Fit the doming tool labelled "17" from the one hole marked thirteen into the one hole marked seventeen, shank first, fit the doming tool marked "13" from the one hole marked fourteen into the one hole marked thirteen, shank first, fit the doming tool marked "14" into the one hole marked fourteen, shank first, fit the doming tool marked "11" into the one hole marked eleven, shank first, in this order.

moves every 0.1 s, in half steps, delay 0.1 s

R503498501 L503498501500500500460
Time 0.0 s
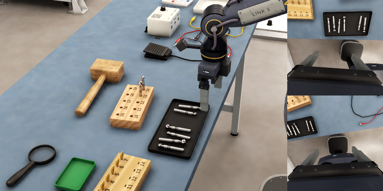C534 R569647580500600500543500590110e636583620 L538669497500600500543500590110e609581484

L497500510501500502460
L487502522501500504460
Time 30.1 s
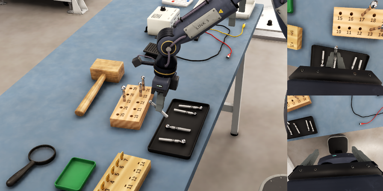C534 R569647580500600500543500590110e636583620 L500696526479598498524507597009e576591525

L469484526511494536500
L470486528511494536500
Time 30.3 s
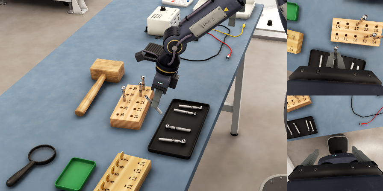C534 R569647580500600500543500590110e636583620 L497694528469595500521507597009e577590525

L470488528508494535500
L468488530509494537500
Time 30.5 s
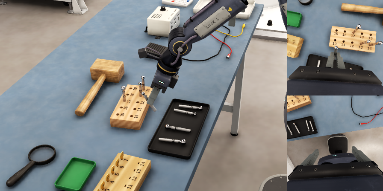C534 R569647580500600500543500590110e636583620 L492693532453588504517505598009e579589526

L468492529509494537500
L468498529509494537500
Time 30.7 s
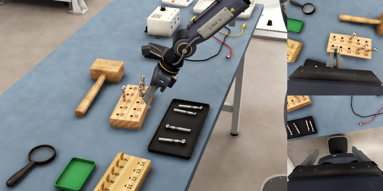C534 R569647580500600500543500590110e636583620 L488692535441581505514504599009e579590528

L470502528509494537500
L476512521508494535500
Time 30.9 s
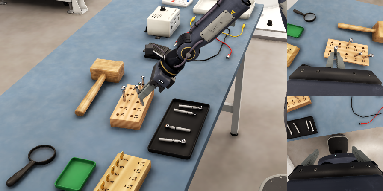C534 R569647580500600500543500590110e636583620 L485692537433574506512503599009e578591529

L484520514507494531500
L492516507505496519500
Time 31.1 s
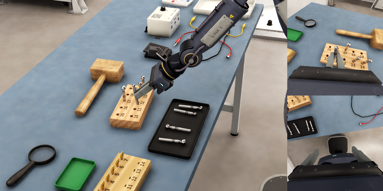C534 R569647580500600500543500590110e636583620 L482693540424564506509501600009e575593532

L499506503
L503500501501500502500
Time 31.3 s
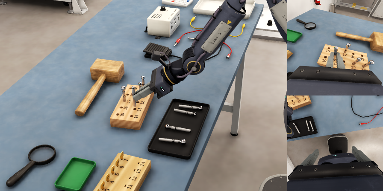C534 R569647581500600500543500590110e636583620 L481696541419558506508500600009e572596534

L503498501
hold
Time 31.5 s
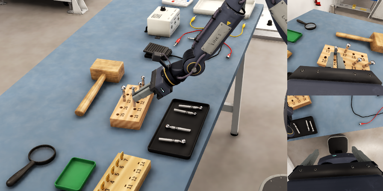C534 R569647580500600500543500590110e636583620 L481696541418557506508500600009e572596534

hold
L502504499
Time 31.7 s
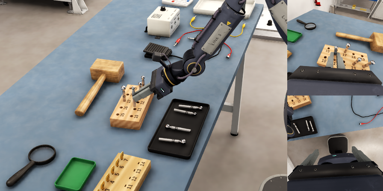C534 R569647580500600500543500590110e636583620 L481696541418557506508500600009e572596534

L503510501501500502500
L503512501
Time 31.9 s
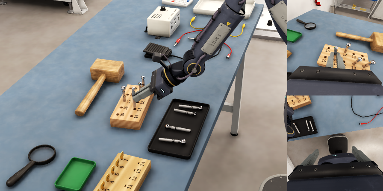C534 R569647580500600500543500590110e636583620 L481697541418557506508500600009e571597534

L504510499
L504508499
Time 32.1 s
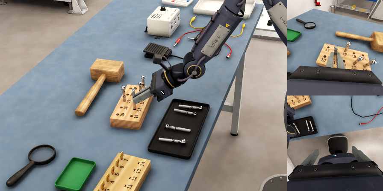C534 R569647580500600500543500590110e636583620 L481698541418557506508500600009e570598534

L502508499
hold
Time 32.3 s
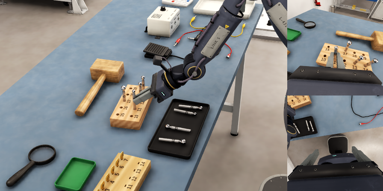C534 R569647580500600500543500590110e636583620 L481700541418557506508500600009e569599535

hold
L503498501
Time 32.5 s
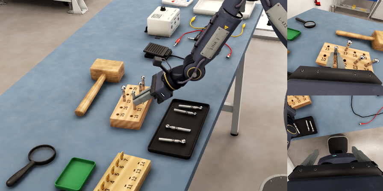C534 R569647580500600500543500590110e636583620 L481700541418557506508500600009e569599535

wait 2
L502498499
L502504499
L502512499
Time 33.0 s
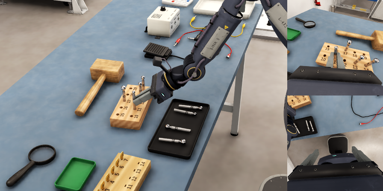C534 R569647580500600500543500590110e636583620 L481700541418557506508500600009e569599535

L502518499
L502518499
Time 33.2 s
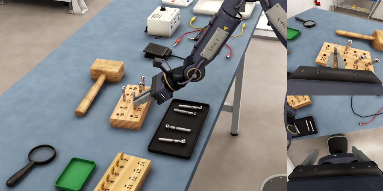C534 R569647580500600500543500590110e636583620 L481702541418557506508500600009e568600535

L502514499500500500513
L503508501
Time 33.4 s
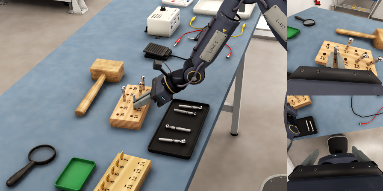C534 R569647580500600500543500590110e636583620 L481704541418557506508500600009e567601535

hold
hold
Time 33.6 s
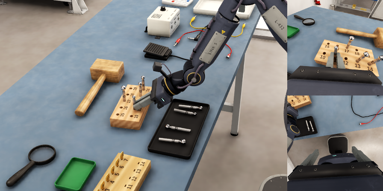C534 R569647580500600500543500590110e636583620 L481705541418557506508500600018e566602536

L502498499
hold
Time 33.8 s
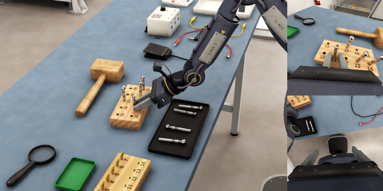C534 R569647580500600500543500590110e636583620 L481705541418557506508500600022e566602536

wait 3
L515490499
L529478498
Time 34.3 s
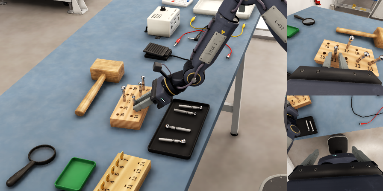C534 R569647580500600500543500590110e636583620 L481705541418557506508500600022e567601535

L535464498
L537450495
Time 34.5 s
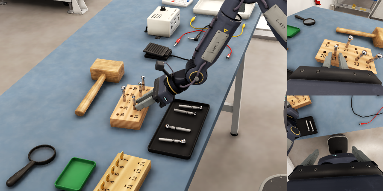C534 R569647580500600500543500590110e636583620 L484703541418557507508500600022e568600535

L537436497
L535424498
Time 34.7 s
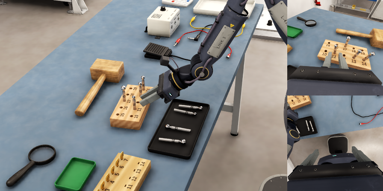C534 R569647580500600500543500590110e636583620 L489696540418557506508500600022e576592532

L531424497
L525434498
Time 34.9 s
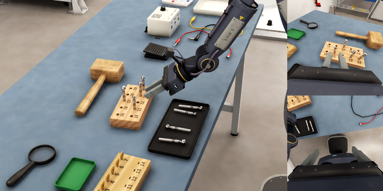C534 R569647580500600500543500590110e636583620 L492690540418557507508500600022e580589531

L517448500
L511464500
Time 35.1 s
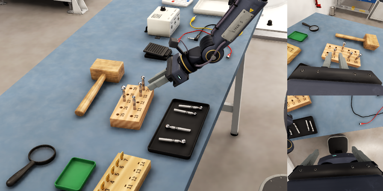C534 R569647580500600500543500590110e636583620 L495681540418557507508500600022e590584529

L506480500
hold
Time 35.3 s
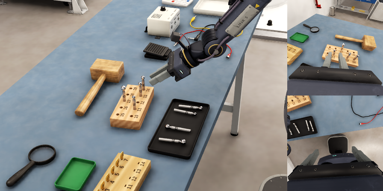C534 R569647580500600500543500590110e636583620 L495678540418557507508500600022e591583528

hold
L500498500
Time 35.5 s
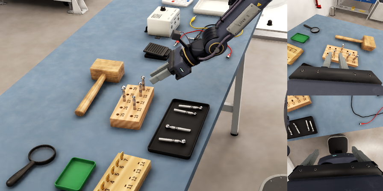C534 R569647580500600500543500590110e636583620 L496678540418557506508500600022e592583528

hold
hold
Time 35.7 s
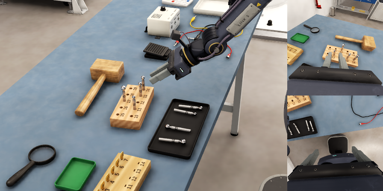C534 R569647580500600500543500590110e636583620 L496678540418557506508500600022e592583528

hold
hold
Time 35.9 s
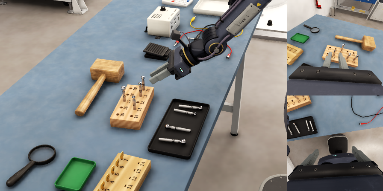C534 R569647580500600500543500590110e636583620 L496678540418557506508500600022e592583528

hold
hold
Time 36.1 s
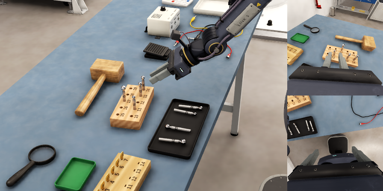C534 R569647580500600500543500590110e636583620 L496678540418557506508500600022e592583528

hold
hold
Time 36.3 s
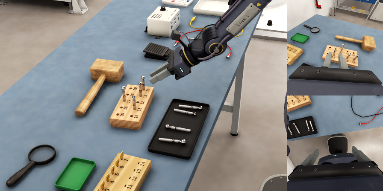C534 R569647580500600500543500590110e636583620 L496678540418557506508500600022e592583528

done
